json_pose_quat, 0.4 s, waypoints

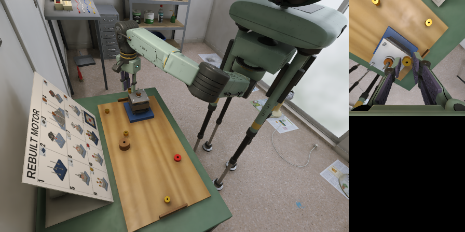R 579 -356 145, 0 0 -100, 25 -97 0, 26. Base. Camera 975 207 646, -58 -42 -69, -68 72 14
{"arm": {"position": [0.579, -0.356, 0.145], "rotation": [0.001, -0.992, -0.127, -0.001], "gripper": 0.026}, "base": [0.000, 0.000, 0.000]}

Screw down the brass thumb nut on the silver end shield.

{"arm": {"rotation": [0.001, -0.969, 0.245, -0.001], "gripper": 0.011}}
